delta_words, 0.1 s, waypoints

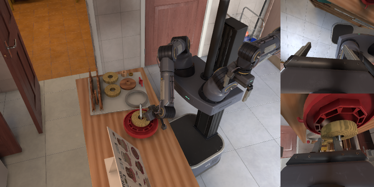R 29 1133 1005, -48 67 57, -78 -3 -62, 37. L 446 829 872, -1 100 0, -52 0 86, 110. Base. Camera 1233, 0 69 72, 100 0 0

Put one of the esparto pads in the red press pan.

R down 13 near 3 cw 1 tipright 1 close 37 L left 1 tipaway 0 B501501500
